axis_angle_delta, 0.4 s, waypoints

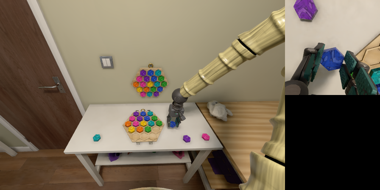R 560 -332 70, 1 0 -100, 26 97 0, 43. Base. Head -13 36. Camera 135 -22 661, 79 -18 -59, -23 -97 0

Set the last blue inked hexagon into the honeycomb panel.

position: 1.0 8.6 0.2; rotation: 0.07 0.00 1.00 2.3; gripper: 3.6
base: 0.0 0.0 0.0
